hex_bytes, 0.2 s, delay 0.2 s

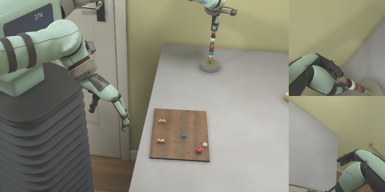R -81 566 682, 0 100 0, 84 0 -55, 81, tips 13 -10 103, 18 89 104, 3 90 105. L 284 692 1384, 0 100 0, -22 0 -98, 15, tips 13 -25 105, 20 -52 106, 5 -54 105. Base. Camera 875, 0 60 80, 100 0 0

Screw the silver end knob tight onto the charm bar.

800800800800800800000800800800800800800800800800800800800800800800FFF8037997E47F88137ED8007ED7F1800800800
